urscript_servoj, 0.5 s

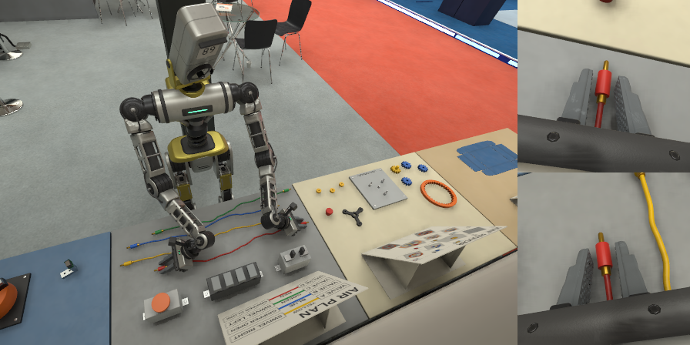R joints 37 -1 -32 49 -32 -106 -68, 499 -266 15, -2 -82 -57, -100 2 0, 25. L joints 36 8 -32 53 -29 -100 -74, 512 343 15, 3 83 -56, 100 -3 0, 25. Torso joints 485. Base. Camera 937 -125 1001, -59 30 -75, 37 92 8
servoj([0.6488, -0.0164, -0.5630, 0.8498, -0.5611, -1.8524, -1.1916]) # right
rq_move(197) # right
servoj([0.6259, 0.1466, -0.5517, 0.9205, -0.5115, -1.7395, -1.2843]) # left
rq_move(198) # left
set_torso([0.485])
set_base([0.000, 0.000, 0.0000])

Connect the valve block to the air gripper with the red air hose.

servoj([0.6199, 0.0148, -0.5850, 0.9741, -0.5652, -1.8872, -1.2614]) # right
rq_move(255) # right
servoj([0.5960, 0.1822, -0.5614, 1.0473, -0.5037, -1.7705, -1.3519]) # left
rq_move(255) # left
set_base([0.000, 0.000, 0.0001])
